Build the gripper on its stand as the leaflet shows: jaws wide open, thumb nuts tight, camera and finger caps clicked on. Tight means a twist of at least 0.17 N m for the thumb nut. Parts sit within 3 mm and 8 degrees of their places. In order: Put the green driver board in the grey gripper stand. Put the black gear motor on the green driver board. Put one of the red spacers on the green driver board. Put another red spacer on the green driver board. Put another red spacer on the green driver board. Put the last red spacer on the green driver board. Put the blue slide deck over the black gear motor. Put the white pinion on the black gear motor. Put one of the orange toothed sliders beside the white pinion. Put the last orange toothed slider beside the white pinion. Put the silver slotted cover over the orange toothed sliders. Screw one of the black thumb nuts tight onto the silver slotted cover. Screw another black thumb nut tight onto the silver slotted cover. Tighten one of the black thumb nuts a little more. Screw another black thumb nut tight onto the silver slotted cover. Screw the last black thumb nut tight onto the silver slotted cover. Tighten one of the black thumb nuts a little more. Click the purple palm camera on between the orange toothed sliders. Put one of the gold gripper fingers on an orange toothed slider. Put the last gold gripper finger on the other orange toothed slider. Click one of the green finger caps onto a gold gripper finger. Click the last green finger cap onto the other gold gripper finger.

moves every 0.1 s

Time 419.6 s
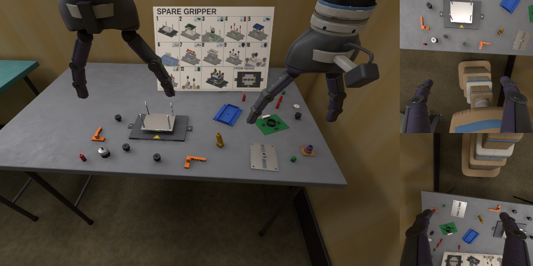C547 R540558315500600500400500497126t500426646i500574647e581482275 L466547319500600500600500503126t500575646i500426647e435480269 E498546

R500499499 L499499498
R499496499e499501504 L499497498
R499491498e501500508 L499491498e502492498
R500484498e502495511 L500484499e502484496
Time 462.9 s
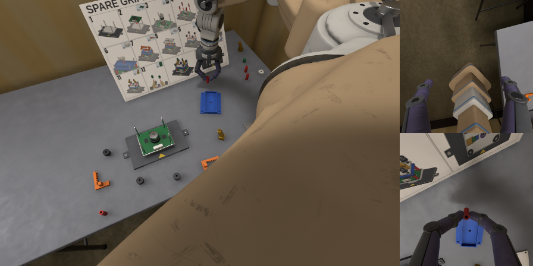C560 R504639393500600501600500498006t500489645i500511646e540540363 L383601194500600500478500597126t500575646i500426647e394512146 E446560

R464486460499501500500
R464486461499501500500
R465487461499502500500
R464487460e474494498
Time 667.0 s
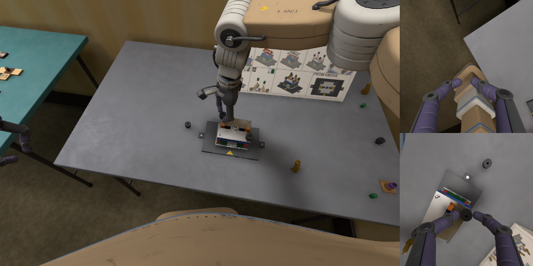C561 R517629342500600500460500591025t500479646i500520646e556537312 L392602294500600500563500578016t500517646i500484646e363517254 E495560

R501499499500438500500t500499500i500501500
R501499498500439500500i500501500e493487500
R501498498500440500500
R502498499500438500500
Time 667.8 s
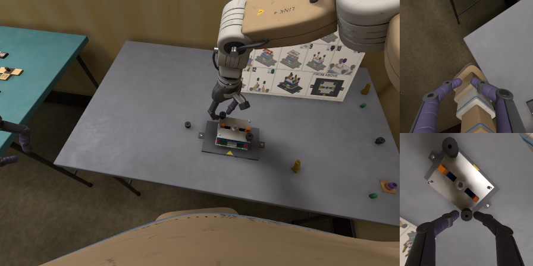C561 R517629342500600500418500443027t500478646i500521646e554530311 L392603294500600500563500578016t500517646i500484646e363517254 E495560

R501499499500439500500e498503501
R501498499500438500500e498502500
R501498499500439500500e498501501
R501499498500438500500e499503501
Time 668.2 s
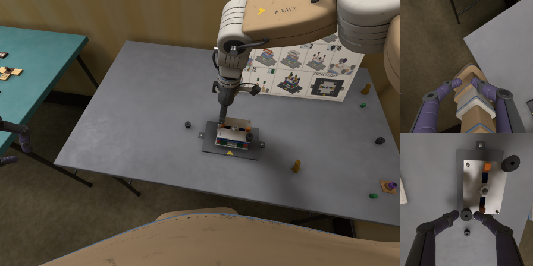C561 R517629342500600500492500400027t500478646i500521646e554530311 L392602294500600500563500578016t500517646i500484646e363517254 E495560

R501498498500438500500
R502499498500438500500e498500500
R501499499500439500500e498502501
R501499499500438501500e499502499
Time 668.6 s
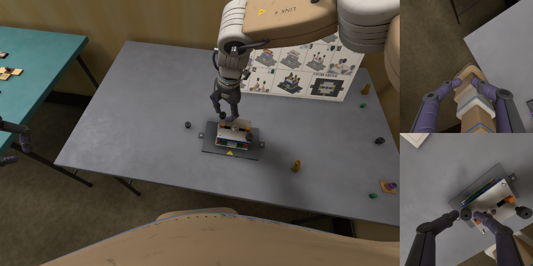C560 R517629342500600500571500430027t500478646i500521646e554530311 L392603294500600500563500578016t500517646i500484646e363517254 E495560

R501499499500437500500e498502501
R502498499500439500500e498503499
R501499499500439500500e498504501
R501499499500438500500e497501501
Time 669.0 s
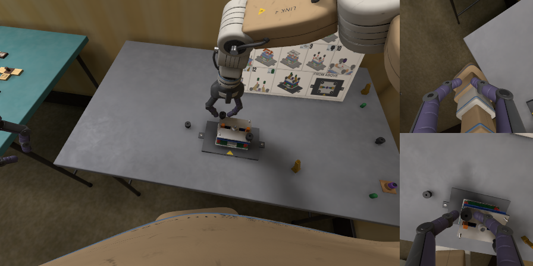C561 R517629342500600500599500512027t500478646i500521646e554530311 L392602294500600500563500578016t500517646i500484646e363517254 E495560

R501499499500438500500
R501498498500439500500t500505500i500495500
R501498498500438501500
R502498499500442501500t500505500
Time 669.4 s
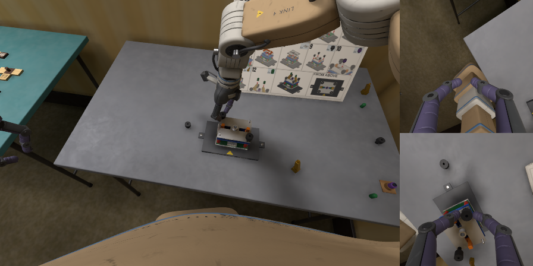C561 R517629342500600500555500584020t500482646i500519647e552526310 L392603294500600500563500578016t500517646i500484646e363517254 E495560

R502499499500463500500t500505500i500499500
R501499499500486500500t500503499i500496499
Rt500509496i500486495
Rt500515493i500476490
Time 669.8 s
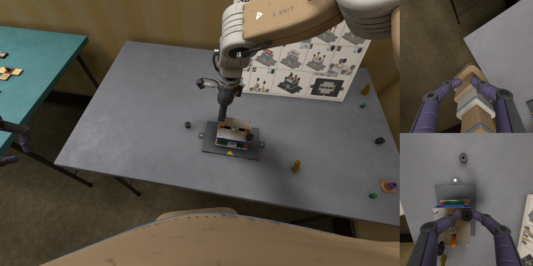C560 R517629342500600500524500597018t500484646i500518647e551525310 L392603295500600500563500578016t500517646i500484646e363517254 E495560

Rt500517492i500474488
hold
R502498499500503500500
R502498499500521500500t500517493
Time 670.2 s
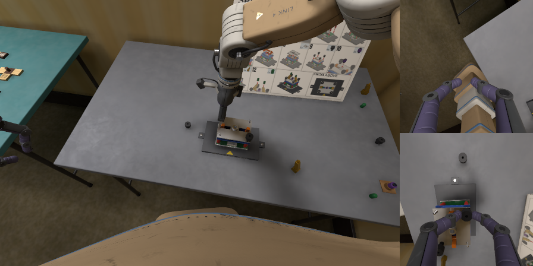C561 R517629342500600500526500597016t500484645i500516646e551525310 L392603294500600500563500578016t500517646i500484646e363517254 E495560

R501498499500541500500e505512503
R501498499500552500500
R502498499500555500500
R502498499500555500500
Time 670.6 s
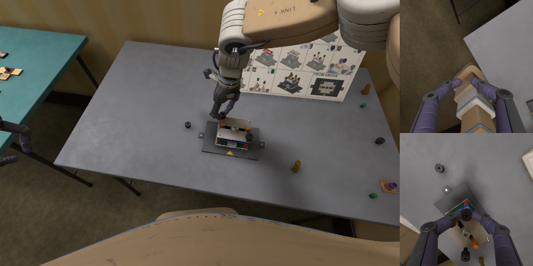C561 R517629342500600500580500559016t500484646i500516646e554529311 L392602294500600500563500578016t500517646i500484646e363517254 E495560

R501499498500553500500
R501499498501554500500
R501498498500554500500
R501498498500555500500
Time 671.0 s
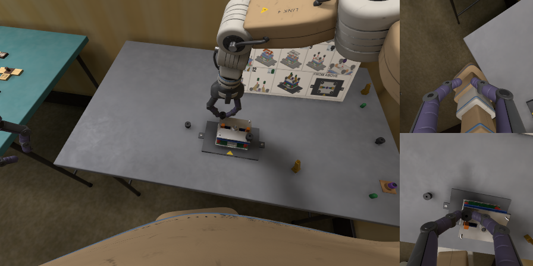C561 R517629342500600500599500487016t500484646i500516646e556534311 L392602294500600500563500578016t500517646i500484646e363517254 E495560

R501498498500555500500
R501498498500554500500
R501499498500553500500e497504499
R501498498500554500500
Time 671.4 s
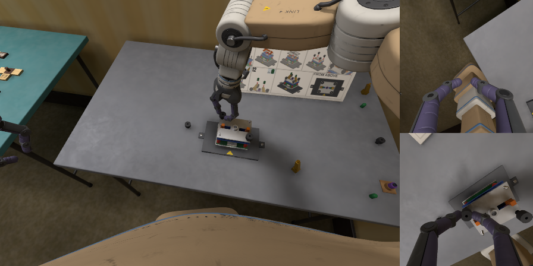C561 R517629342500600500561500421016t500484646i500516646e557538311 L392602294500600500563500578016t500517646i500484646e363517254 E495560

R501498498500553500500t500513494i500481492e496501500
R501498498500554500500t500504498i500493498e496498499
R501498498500550500500t500499500i500501500
R501498499500532500500t500497500i500503500
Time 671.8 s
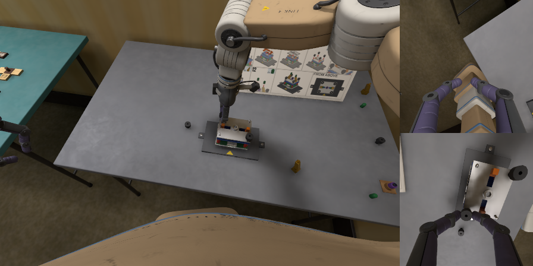C561 R517629341500600500491500400018t500482646i500517647e557538312 L392602294500600500563500578016t500517646i500484646e363517254 E495560

R502499499500509500500t500496500i500505500
R501499499500479500500
R501499498500457500500i500502500
R501498498500446500500i500501500
